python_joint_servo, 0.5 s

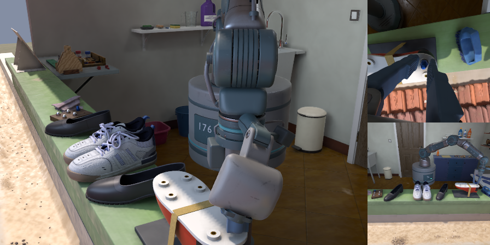R joints -31 58 62 0 60 79, 641 367 146, -1 -1 -100, 74 67 -1, 23. Torso joints 327. Base. Camera 1060 598 470, -74 -59 -33, -62 79 -1
arm.servo_j([-0.543, 1.019, 1.081, -0.004, 1.045, 1.385])
arm.gripper.move(0.023)
torso.move(0.327)
base.move(0.000, 0.000, 0.000)

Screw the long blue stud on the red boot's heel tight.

arm.servo_j([-0.553, 0.997, 1.129, 0.000, 1.023, 0.188])
